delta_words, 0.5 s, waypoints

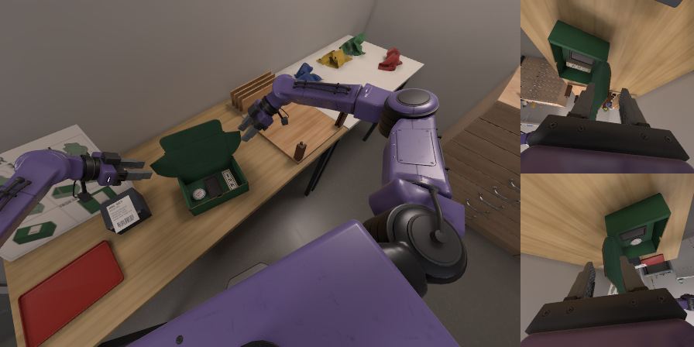R -61 515 508, -66 73 -18, 25 0 -97, 46. L -377 504 334, 50 73 46, -68 1 73, 45. Base. Camera 694, 0 85 53, 100 0 0

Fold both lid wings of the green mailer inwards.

R left 21 down 27 near 13 tipaway 0 L right 30 down 37 away 18 cw 1 B500500500
